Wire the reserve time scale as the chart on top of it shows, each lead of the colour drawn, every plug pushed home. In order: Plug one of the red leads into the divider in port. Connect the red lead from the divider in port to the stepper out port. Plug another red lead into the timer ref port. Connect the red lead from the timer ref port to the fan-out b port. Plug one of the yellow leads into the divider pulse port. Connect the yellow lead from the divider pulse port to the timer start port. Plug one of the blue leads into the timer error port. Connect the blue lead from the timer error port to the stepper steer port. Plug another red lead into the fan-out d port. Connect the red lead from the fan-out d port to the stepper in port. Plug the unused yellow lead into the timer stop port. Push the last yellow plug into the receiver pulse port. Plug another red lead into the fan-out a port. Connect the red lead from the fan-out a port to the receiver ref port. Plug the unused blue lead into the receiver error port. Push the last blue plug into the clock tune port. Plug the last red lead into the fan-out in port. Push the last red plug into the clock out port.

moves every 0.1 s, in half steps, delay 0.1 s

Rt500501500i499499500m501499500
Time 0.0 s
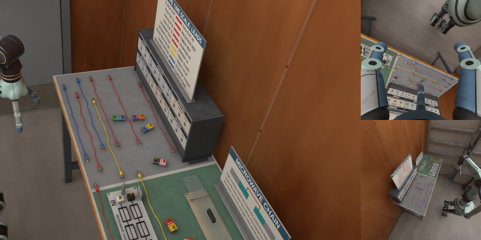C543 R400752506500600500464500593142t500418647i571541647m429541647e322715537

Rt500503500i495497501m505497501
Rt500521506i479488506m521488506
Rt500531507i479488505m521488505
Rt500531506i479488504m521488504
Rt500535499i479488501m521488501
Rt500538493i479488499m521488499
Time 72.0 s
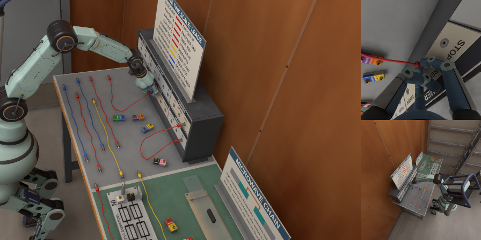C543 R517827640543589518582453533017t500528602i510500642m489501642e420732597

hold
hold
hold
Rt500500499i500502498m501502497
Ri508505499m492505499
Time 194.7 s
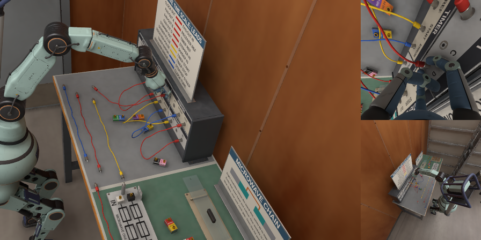C543 R528802612543588517582453533031t500528602i518510647m481510647e417728586

R450442485496482496500
R439452502493474496500
R434466522494466497500
R437480536494464500500
R441488543494464500500
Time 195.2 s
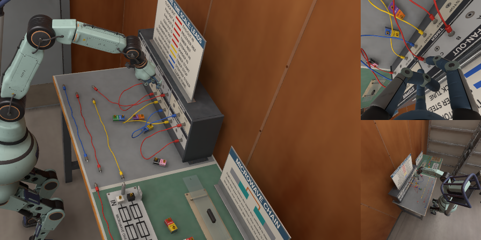C543 R514790612543588522572452551031t500528602i518510647m481510647e403720583

R444490546496462499500
R444492546496462499500
R445496544496462499500
R448496547497462497500
R448498547499462499500
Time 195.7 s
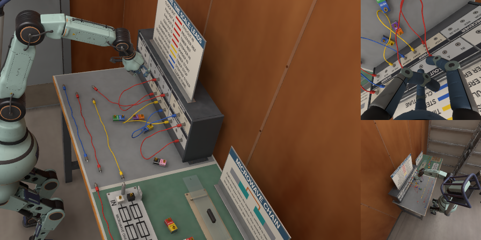C543 R498787625535588531549454574031t500528603i518510647m481510647e394717582

R449498546499464499500
R451502544499464499500
R451506544499462499500
R449510543499462499500
R451514541500464500500
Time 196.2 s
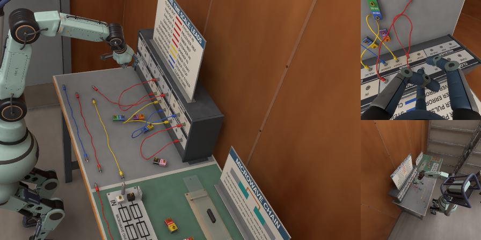C543 R484787638525588540519455587031t500528602i518510647m481510647e389716582

R451520541500462500500
R451526539499462501500
R452532537499462504500
R452538534500464506500
R455546532500464506500
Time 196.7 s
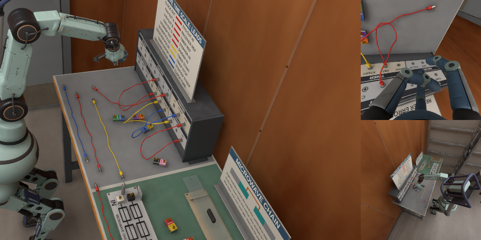C543 R470794649509589545487456589031t500528602i518510647m481510647e390716583

R456552530500462506500
R458562526499462507500
R462566522499464510500
R465570519502466510500
R466576517503464511500
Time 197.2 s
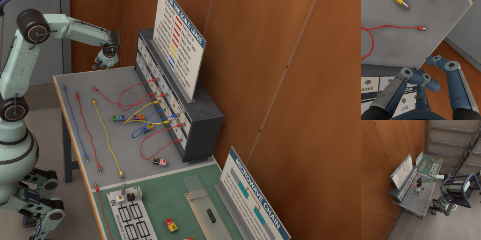C543 R458809657488589544460456580031t500528602i518510647m481510647e398719588

R468578516503466511500
R469584514504466513500
R473588513506466514500
R479588510507470513500
R487570507506480508500
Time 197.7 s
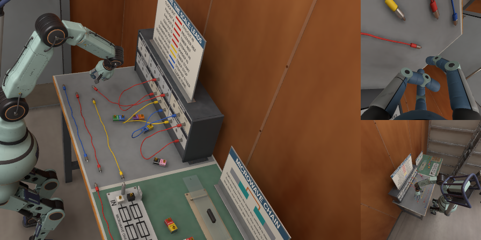C543 R449831661464585539442447562031t500528603i518510647m481510647e412728598

R492552503504488504500
R497528500
R500510500
R500500500500500500500
hold
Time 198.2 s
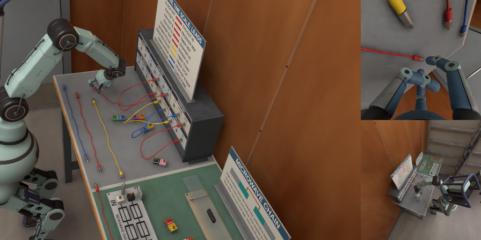C543 R447843662457582538438443554031t500528602i518510647m481510647e420734603

R500502500
R503514500500506500500
R504526499500510500500
R504528499500510500500
R501524499500508500500
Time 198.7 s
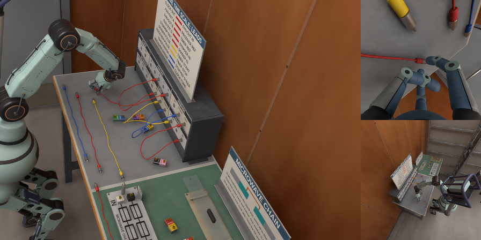C543 R447846662458582540441442556031t500528602i518510647m481510647e421735603

R500518500
R500512500
R500506500
R500502500
hold
Rm501499500
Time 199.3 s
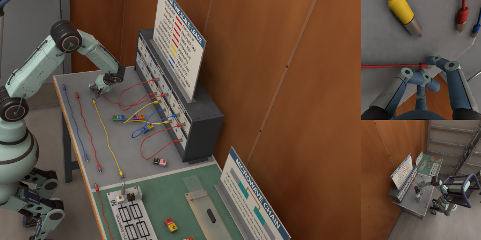C543 R447850662459582541442442558031t500528602i518510647m482511647e422736604

hold
R500500500
R500498500m501499499
hold
R500498500
Rm499501500
hold
Ri492495500m509495501
Ri482490490m518490490
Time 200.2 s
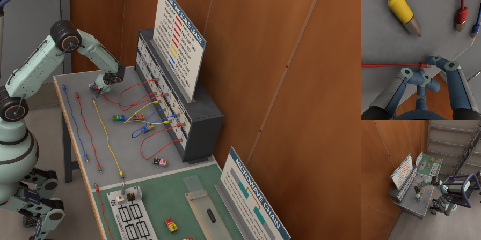C543 R447850662459582541442443558030t500528602i518510647m482510646e422736604

Ri482490490m518490490
Ri482491489m517490489
Ri481495488m519494488
Ri480497488m520497488
hold
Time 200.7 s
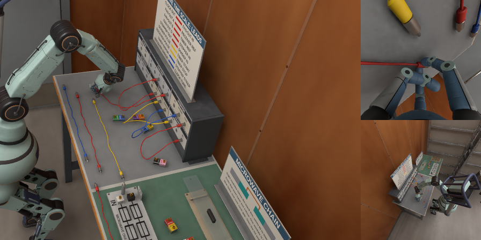C543 R447849662459582541442442558018t500528603i511502643m489501643e422736604

Rt500500498i481498489
hold
hold
hold
hold
R500488500
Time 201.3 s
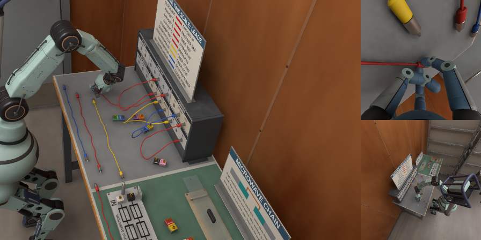C543 R447849662459582541442442558017t500528601i511502643m490502643e422736604

R501474499499502499500
R501454499499508496500
R501434496499512493500
R506414489498518490500
R511402483500524489500
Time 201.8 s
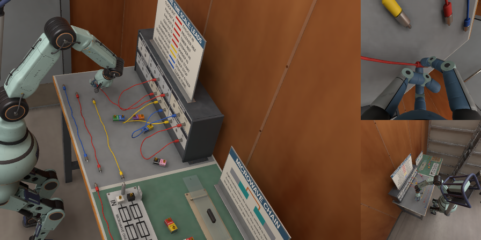C543 R448840662464583542443445561017t500528601i511502643m490502643e416730600

R517398477500530489500
R522398472500532489500
R529406464500532489500
R535416459500534489500
R536424454501536490500
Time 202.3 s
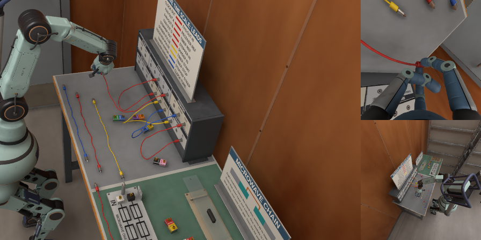C543 R454813655487586549457451576017t500528600i511502643m490502643e396718586

R539434452503536491500
R542442449501538493500
R546448447500538494500
R548454446500538494500
R548460443501538496500
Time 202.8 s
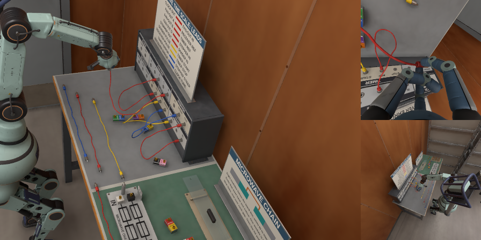C543 R465795641511586550482452586017t500528601i511502643m490502643e382715579

R549464442500538497500
R550468440500538497500
R552474442501536499500
R553476440500536500500
R555480439500538500500
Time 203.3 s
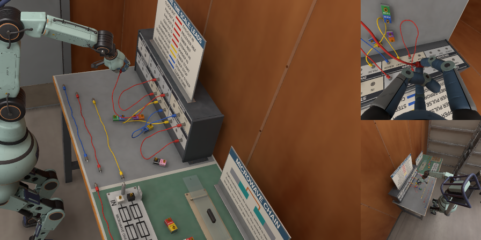C543 R479785624530585544512451586017t500528600i511502643m490502643e378714578

R555480439501538499500
R556482437503538500500
R560484436503538500500
R563488436503538500500
R566490436504538499500
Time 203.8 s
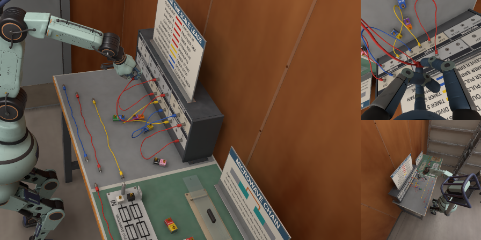C543 R495780606543584533541449575017t500528601i511502643m490502643e383715579

R570498434506538500500
R576508437506538503500
R576532454506534506500
R576556471507532510500
R566576492509528514500
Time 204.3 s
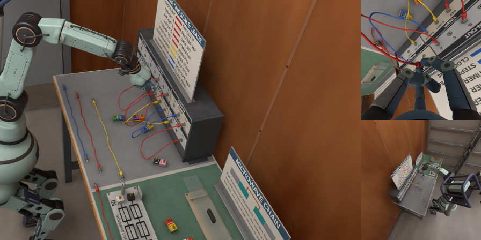C543 R514781590550584522565447554017t500528600i511502643m490502643e397718579

R554584511509522514500
R543572519506516511500
R534552519504512507500
R528530514503506503500
R521516510
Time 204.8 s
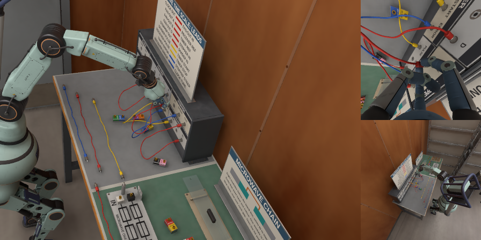C543 R529800591543588519580453536017t500528601i511502643m490502643e417727580

R511506506
hold
hold
hold
hold
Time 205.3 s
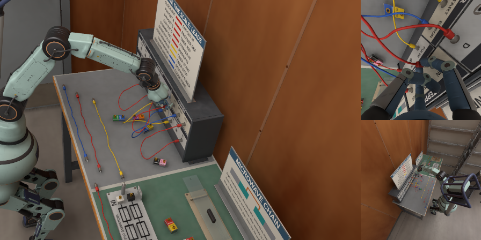C543 R532802592543588519581453536017t500528600i511502643m490502643e420729580

hold
hold
hold
hold
hold
hold
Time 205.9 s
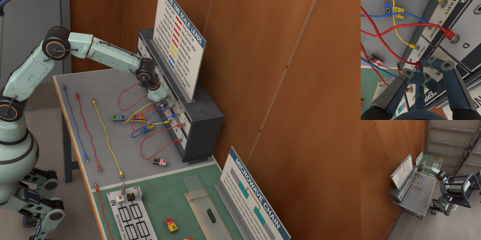C543 R532802592543588519581453536017t500528601i511502643m490502643e420728580

hold
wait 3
R504500504501502501500
R509498506500502503500
R513498507
R513500507
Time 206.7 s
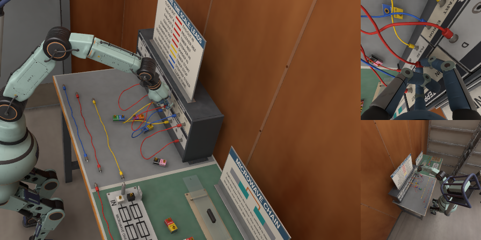C543 R532802593543588519581453535017t500528601i511502643m490502643e421729580

R511500506
R511500503
R514500506
R514500506
R511500506500500500500
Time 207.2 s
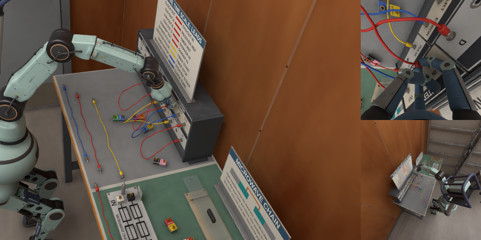C543 R535802594542589518582454535017t500528600i511499642m490499641e424731581

hold
R507502504500500500500
hold
hold
R509502506
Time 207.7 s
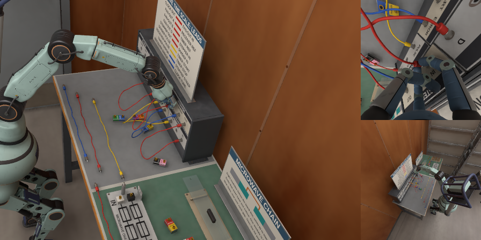C543 R536802594542589518582455535017t500528601i511497641m490497641e425732581

R511502506
R513502507
R516502507
hold
Rt500500501m519505492
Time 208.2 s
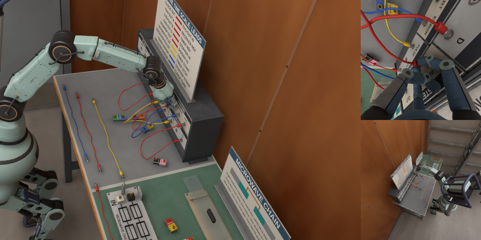C543 R537802595542589518582455535019t500528600i511495640m490495640e426733581

Ri481506493
Rt500500502
hold
R513504507m519506492
hold
R514504508
R514504508
